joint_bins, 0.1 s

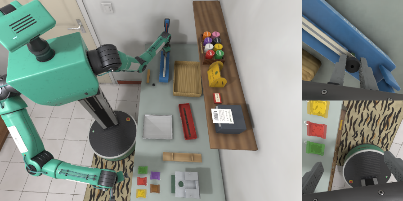R joints 50 3 -66 74 46 -96 61, 570 74 195, 0 0 -100, 0 -100 0, 110. L joints -27 25 128 56 8 -92 151, -318 750 97, 1 1 -100, -100 -9 -1, 23. Torso joints 866. Base. Camera 678 285 1229, -45 13 -88, 35 94 -4

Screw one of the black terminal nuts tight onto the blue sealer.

128 128 128 128 128 128 128 255 128 129 128 127 128 128 128 0 128 128 128 128
